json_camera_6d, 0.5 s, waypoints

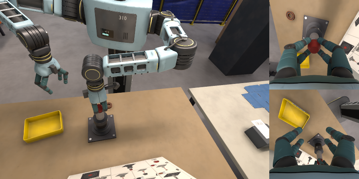R -354 -23 604, -11 68 73, 51 -59 62, 60, tips 19 -38 131, 19 38 131, -19 38 131, -19 -39 131. L -157 79 594, -11 67 73, 41 70 -59, 15, tips 19 15 131, 19 -15 132, -19 -15 132, -19 16 132. Base. Camera 1544, 11 -68 -73
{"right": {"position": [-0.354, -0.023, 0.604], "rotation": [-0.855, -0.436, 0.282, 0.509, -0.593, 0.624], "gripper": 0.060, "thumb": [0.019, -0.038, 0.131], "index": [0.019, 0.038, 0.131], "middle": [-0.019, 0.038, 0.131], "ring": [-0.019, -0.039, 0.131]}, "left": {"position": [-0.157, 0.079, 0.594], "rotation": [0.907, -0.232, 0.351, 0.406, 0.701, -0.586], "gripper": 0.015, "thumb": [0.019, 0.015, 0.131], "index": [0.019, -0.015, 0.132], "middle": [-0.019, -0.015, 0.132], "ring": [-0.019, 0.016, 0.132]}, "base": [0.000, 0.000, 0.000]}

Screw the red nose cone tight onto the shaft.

{"right": {"position": [-0.354, -0.023, 0.604], "rotation": [-0.854, -0.437, 0.281, 0.509, -0.593, 0.625], "gripper": 0.060, "thumb": [0.018, -0.038, 0.131], "index": [0.019, 0.038, 0.131], "middle": [-0.019, 0.038, 0.131], "ring": [-0.019, -0.038, 0.131]}, "left": {"position": [-0.157, 0.080, 0.594], "rotation": [0.994, 0.056, 0.095, 0.023, 0.737, -0.675], "gripper": 0.000, "thumb": [0.019, 0.005, 0.126], "index": [0.019, 0.002, 0.123], "middle": [-0.019, 0.003, 0.124], "ring": [-0.019, -0.003, 0.123]}, "base": [0.000, 0.000, 0.000]}
